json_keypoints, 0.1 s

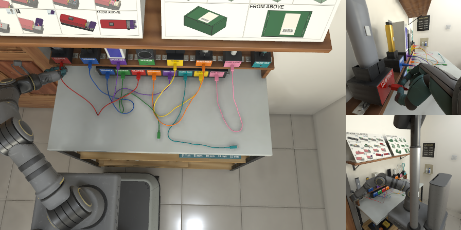R 602 164 132, 76 -14 -64, -12 -99 9, 2, tips 14 26 91, 16 44 93, 6 38 53. Base. Camera 95 -307 1145, 29 1 -96, 2 -100 0
{"arm": {"points": [511.2, 180.9, 208.2, 603.3, 174.4, 130.8, 600.8, 152.7, 132.7], "thumb": [14.1, 26.4, 91.1], "index": [15.7, 44.1, 92.7], "middle": [5.6, 37.9, 53.1]}, "base": [0.0, 0.0, 0.000]}

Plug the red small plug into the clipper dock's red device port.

{"arm": {"points": [514.4, 165.3, 208.9, 606.3, 172.4, 131.4, 605.4, 152.4, 131.1], "thumb": [18.2, 51.2, 74.6], "index": [22.0, 21.2, 72.1], "middle": [5.6, 37.9, 53.2]}}
